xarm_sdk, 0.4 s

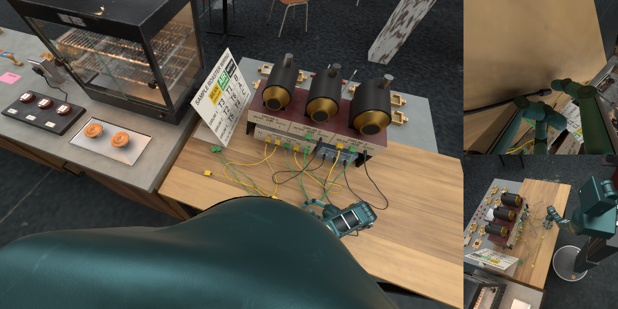R 375 -214 10, 8 69 -72, 8 71 70, 42, tips 0 29 107, 25 14 152, -25 15 153. Base. Head 19 60. Camera 93 21 852, 47 16 -87, 33 -94 0
arm.set_servo_cartesian([375.0, -213.8, 9.8, 135.8, 0.1, 173.6])
arm.set_gripper_position(239)
arm.move_thumb(0.0, 29.3, 106.6)
arm.move_index(25.0, 14.4, 152.5)
arm.move_middle(-25.1, 14.5, 152.5)
base.move(0.0, 0.0, 0.0)
head.move(19.1, 60.3)

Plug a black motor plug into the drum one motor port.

arm.set_servo_cartesian([375.0, -214.0, 7.0, 135.9, 0.1, 173.6])
arm.move_thumb(0.0, 29.2, 106.6)
arm.move_index(24.8, 15.0, 152.4)
arm.move_middle(-25.2, 14.7, 152.5)
